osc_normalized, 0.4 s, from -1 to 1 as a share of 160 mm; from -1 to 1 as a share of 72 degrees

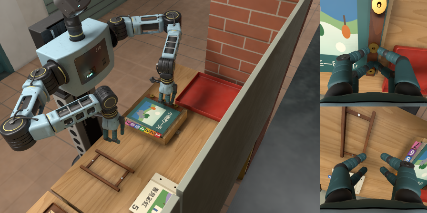R 377 -195 153, 0 0 -100, -32 95 0, 30, tips 19 -23 131, 19 23 131, -19 23 131, -19 -24 131. L 421 141 91, 0 0 -100, -10 99 0, 12, tips 18 14 130, 19 -14 130, -19 -5 128, -19 5 128. Base. Camera 954 -672 1048, -41 57 -71, 84 54 -5

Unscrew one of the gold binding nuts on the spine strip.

[0.000, 0.000, 0.000, 0.000, 0.000, 0.000, 0.46, 0.000, 0.000, 0.000, 0.000, 0.000, 0.000, 0.000, 0.000, 0.000, 0.000, 0.000, 0.000, -0.008, -0.013, 0.015, -0.001, -0.002, -0.081, 0.64, -0.005, 0.116, 0.040, 0.013, -0.159, 0.065, 0.000, -0.137, 0.063, 0.000, 0.140, 0.066, -0.002, -0.001, 0.000]
